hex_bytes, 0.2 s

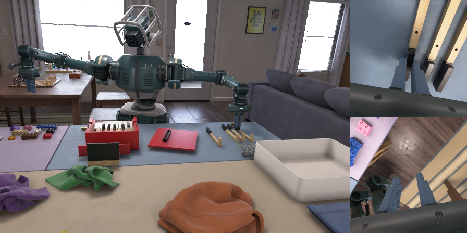R -776 331 1435, 0 100 1, -89 0 47, 28. L 371 480 1413, 1 100 -1, -98 1 -20, 10. Base. Camera 507, 1 30 95, 100 -4 0

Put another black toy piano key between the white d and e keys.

800800800800800800BE28018206D0800800800FF9800800800
